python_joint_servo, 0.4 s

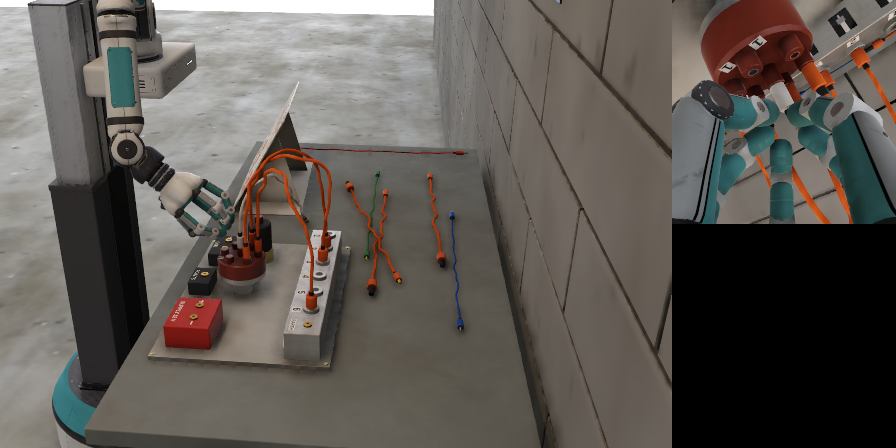R joints 73 55 103 87 47 -150, 397 -484 154, 76 -1 -65, 65 -1 76, 21, tips 0 -20 143, 16 -4 146, 12 14 143, -12 13 144, -15 -4 146. Torso joints 867. Base. Camera 771 -1884 832, -9 90 -42, 100 10 0
arm.servo_j([1.278, 0.954, 1.792, 1.515, 0.817, -2.612])
arm.gripper.move(0.021)
arm.move_thumb(0.000, -0.020, 0.143)
arm.move_index(0.016, -0.004, 0.146)
arm.move_middle(0.012, 0.014, 0.143)
arm.move_ring(-0.012, 0.013, 0.144)
arm.move_little(-0.015, -0.004, 0.146)
torso.move(0.867)
base.move(0.000, 0.000, 0.000)

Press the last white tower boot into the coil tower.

arm.servo_j([1.306, 0.922, 1.815, 1.479, 0.830, -2.599])
arm.gripper.move(0.032)
arm.move_thumb(0.000, -0.024, 0.146)
arm.move_index(0.023, -0.007, 0.147)
arm.move_middle(0.013, 0.019, 0.146)
arm.move_ring(-0.015, 0.019, 0.146)
arm.move_little(-0.023, -0.007, 0.147)
